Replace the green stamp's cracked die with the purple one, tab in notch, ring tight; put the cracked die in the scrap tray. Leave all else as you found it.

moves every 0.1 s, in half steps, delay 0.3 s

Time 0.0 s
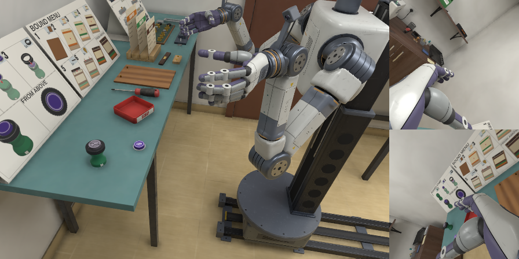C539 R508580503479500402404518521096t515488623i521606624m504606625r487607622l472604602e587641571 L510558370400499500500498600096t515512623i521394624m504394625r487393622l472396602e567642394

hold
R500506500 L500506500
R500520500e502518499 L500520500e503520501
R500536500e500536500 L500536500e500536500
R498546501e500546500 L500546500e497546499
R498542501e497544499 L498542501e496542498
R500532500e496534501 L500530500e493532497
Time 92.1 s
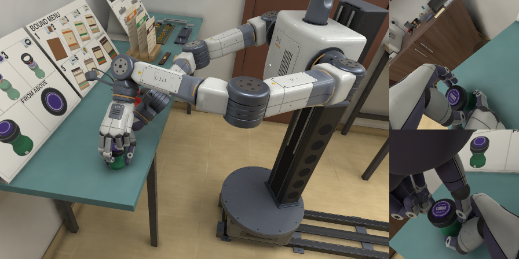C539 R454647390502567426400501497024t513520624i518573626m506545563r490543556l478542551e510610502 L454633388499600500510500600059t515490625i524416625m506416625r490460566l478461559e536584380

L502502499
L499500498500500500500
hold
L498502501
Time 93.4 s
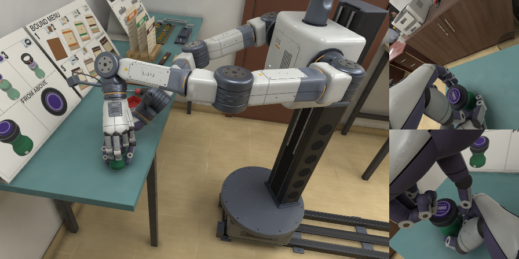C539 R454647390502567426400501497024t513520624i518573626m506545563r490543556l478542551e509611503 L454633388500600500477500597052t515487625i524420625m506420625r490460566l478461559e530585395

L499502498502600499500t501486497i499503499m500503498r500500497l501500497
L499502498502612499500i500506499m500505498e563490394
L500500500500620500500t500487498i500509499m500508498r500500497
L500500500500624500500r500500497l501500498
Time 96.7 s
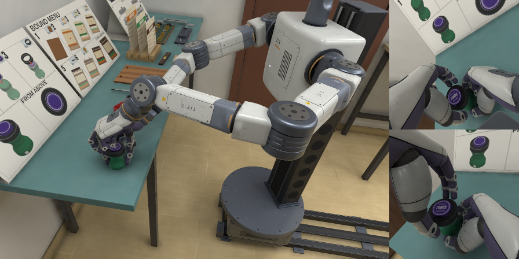C539 R454647390502567426400500497024t514520624i517573626m506545563r490543556l478542551e509611503 L454633388500600500599500517060t515491625i524416625m506416625r490460565l478460558e554584358

L500500500499376498500e429496606
L503502501501388497500
L501500502499404498500
L503502501501416497500
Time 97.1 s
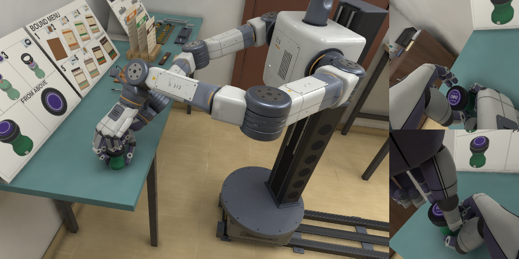C539 R454647390502567426400500497024t514520624i517573626m506545563r490543556l478542551e509610503 L453633388499600500556500583060t515491625i524416625m506416625r490460566l479461560e542582370

L501502502501442497500
L501502502500474500500
hold
L501502497500500500500
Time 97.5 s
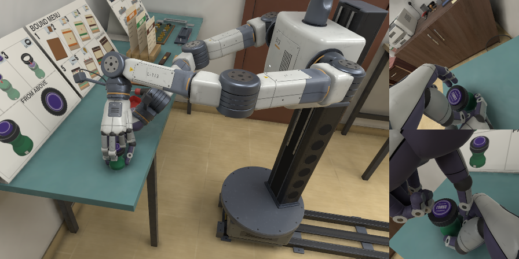C539 R454647390502567426400501497024t514520624i517573626m506545563r490543556l478542551e509610503 L454633388500600500487500599060t515491625i524416625m506416625r490460566l479461560e531584392

L500502500
hold
Lt500498500i500502500m500502500
L499500498500502500500t500488500i500512500m500512500
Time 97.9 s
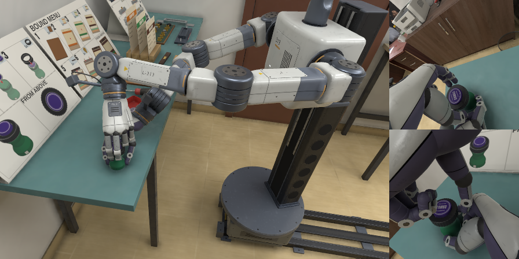C539 R454647390502567426400500498024t514520624i517573626m506545563r490543556l478542551e509610503 L454633388499600500476500597060t515491625i524416625m506416625r490460566l479461560e529584396

L499500498500504500500m500512500
L499500498500508500500t500489500i500512500m500512500
L500500500500512500500t500498499i499501499m500501499
L500502500500536500500t501492498i499502499m500502498r500499498l500500498
